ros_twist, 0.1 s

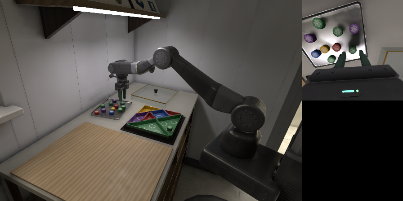R 803 90 57, -1 0 -100, 40 -92 0, 42. Base. Camera -76 727 548, 63 -66 -42, -71 -71 6

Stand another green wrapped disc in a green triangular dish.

twist: {linear: {x: 0.006, y: 0.002, z: -0.011}, angular: {x: 0.00, y: 0.00, z: 0.00}}
gripper: {position: 0.042}
cmd_vel: {linear: {x: 0.000, y: 0.000}, angular: {z: 0.00}}
